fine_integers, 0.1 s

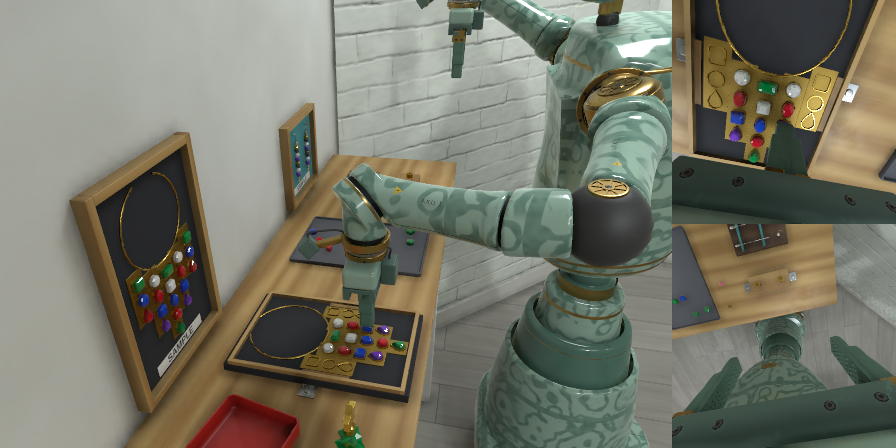R 334 -100 300, 0 0 -100, 0 -100 0, 110. L 425 471 40, -1 0 -100, 0 -100 0, 0. Base. Camera 301 1080 558, 23 -84 -49, -97 -25 -4
33354,-9988,30048,31413,19,-22,11000,42519,47102,3995,-31413,-14,132,0,0,0,0

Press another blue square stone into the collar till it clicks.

33335,-9998,30048,31415,18,-16,11000,42481,47116,3970,-31418,-6,139,0,-4,16,2
